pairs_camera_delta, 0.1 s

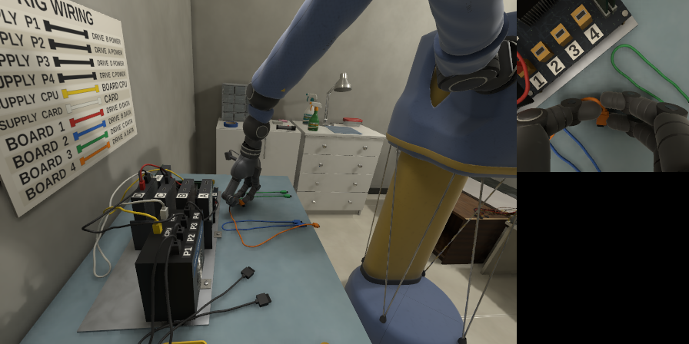R -68 101 766, -24 86 45, 58 -24 78, 2, tips 0 -13 158, 15 6 158, -15 16 159. Base. Camera 1231, 7 -91 -41

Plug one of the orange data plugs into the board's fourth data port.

position x=-1 y=-15 z=-4 rotation rx=+0.0 ry=+0.0 rz=-0.1 grip=-2 thumb thumb_x=+0 thumb_y=+7 thumb_z=-4 index index_x=+0 index_y=-3 index_z=-2 middle middle_x=+0 middle_y=-6 middle_z=-3 | base forward=+0 left=+0 turn_left=+0.0
